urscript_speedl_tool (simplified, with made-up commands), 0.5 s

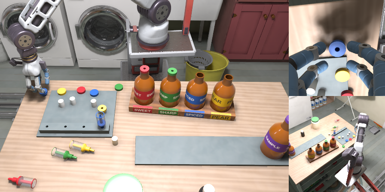R -438 804 810, 0 100 0, 7 0 100, 33, tips 18 -25 147, 18 24 147, -18 24 146, -18 -24 146. Base. Camera 862, 1 73 68, 100 -1 0

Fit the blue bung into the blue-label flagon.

speedl(in_tool([0.001, 0.002, 0.053, 0.00, 0.01, 0.01]), a=5)
rq_move(222)
set_thumb([0.000, 0.015, 0.000])
set_index([0.000, -0.016, 0.000])
set_middle([0.000, -0.020, 0.000])
set_ring([0.000, 0.020, 0.000])
set_base([0.000, 0.000, 0.000])
